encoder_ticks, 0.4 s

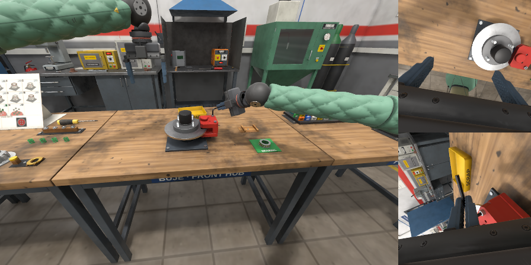R joints 101 60 -94 121 59 -41 136, 804 -180 143, 73 47 -49, -42 -26 -87, 5. L joints 119 36 -94 96 -66 100 -119, 750 123 288, 0 0 -100, 0 -100 0, 110. Torso joints 477. Base. Head -6 31. Camera 151 -11 409, 85 -9 -53, -10 -99 0
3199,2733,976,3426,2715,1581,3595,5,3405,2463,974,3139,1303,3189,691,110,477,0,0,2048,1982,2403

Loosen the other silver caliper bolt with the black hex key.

3198,2728,976,3448,2637,1525,3698,0,3404,2463,973,3140,1302,3187,691,110,480,0,0,2048,1982,2403
